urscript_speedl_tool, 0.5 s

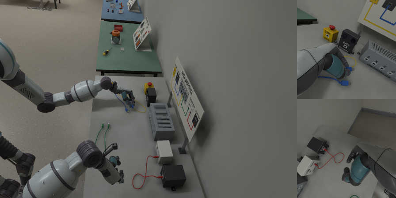R -19 916 516, 29 67 68, 36 58 -73, 8, tips 24 38 133, 26 79 136, 9 54 92. L 9 1039 1119, 51 64 -58, -68 -12 -72, 0, tips 21 -42 154, 25 -72 155, 9 -54 84. Base. Camera 1885, 9 65 75, 99 -14 0

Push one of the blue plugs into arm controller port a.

speedl(in_tool([0.000, 0.000, 0.000, 0.00, 0.00, 0.00]), a=5) # right
rq_move(238) # right
set_thumb([0.000, 0.000, 0.000]) # right
set_index([0.000, 0.000, 0.000]) # right
set_middle([0.000, 0.000, 0.000]) # right
speedl(in_tool([0.067, 0.025, -0.032, -0.14, 0.23, -0.67]), a=5) # left
rq_move(255) # left
set_thumb([0.002, -0.019, -0.009]) # left
set_index([0.003, 0.018, -0.010]) # left
set_middle([0.000, -0.002, -0.006]) # left
set_base([0.000, 0.000, 0.000])
